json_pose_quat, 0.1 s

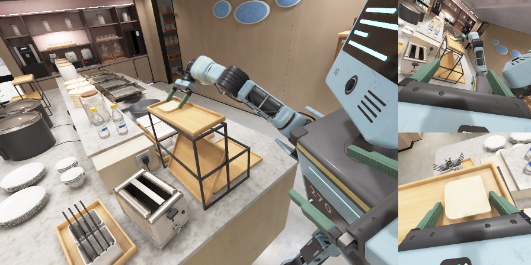R 502 -616 1282, 67 39 -63, 50 -87 -1, 109. L 276 100 1401, 19 -98 -7, -91 -20 35, 110. Camera 485 288 1639, -8 -85 -52, -98 17 -12
{"right": {"position": [0.502, -0.616, 1.282], "rotation": [0.115, -0.873, -0.231, -0.415], "gripper": 0.109}, "left": {"position": [0.276, 0.100, 1.401], "rotation": [0.522, 0.638, -0.357, 0.439], "gripper": 0.110}}

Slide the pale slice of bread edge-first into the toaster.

{"right": {"gripper": 0.107}}
